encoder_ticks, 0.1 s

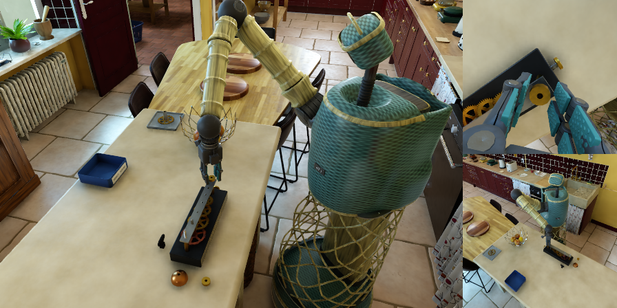R joints 150 33 27 127 124 52 148, 577 -195 146, 0 0 -100, -100 7 0, 37. Torso joints 641. Base. Camera 990 737 1037, -38 -70 -61, -88 48 0
3755,2425,2357,3490,3461,2634,3729,37,641,0,0,2048

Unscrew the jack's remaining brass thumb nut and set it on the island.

3751,2431,2363,3491,3455,2640,3695,16,641,0,0,2048
